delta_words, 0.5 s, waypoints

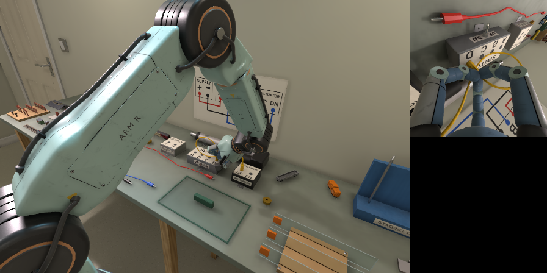R 56 461 680, -39 68 63, -33 -74 59, 1, tips 0 -6 130, 8 3 133, -9 3 133. Base. Camera 1391, 1 49 87, 100 -2 0

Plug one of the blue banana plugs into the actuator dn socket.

R right 16 up 29 near 33 tipaway 0 open 24t500487503i510507499m491507500 B500500500
